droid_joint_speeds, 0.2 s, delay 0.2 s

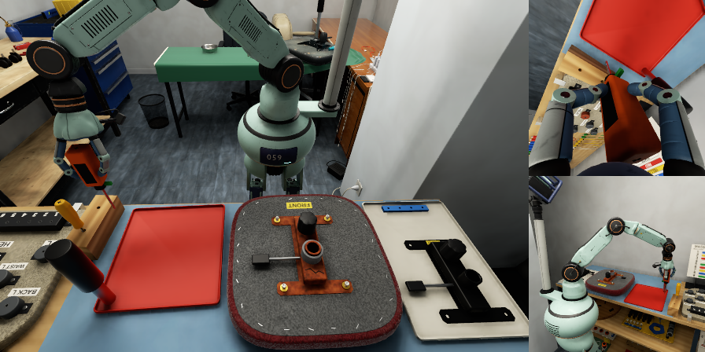R joints 58 37 77 21 56 -76, 385 -494 256, 27 1 -96, 95 13 27, 38, tips 0 -22 144, 21 14 145, -30 15 146. Torso joints 312. Base. Camera 866 -80 679, -73 2 -68, 2 100 1

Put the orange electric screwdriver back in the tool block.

[0.13, 0.20, -0.37, -0.09, 0.17, 0.18, 0.83, 0.000, 0.000, 0.000, 0.000, 0.000, 0.000, 0.000, 0.000, 0.000, 0.000, 0.000, 0.000, 0.00]
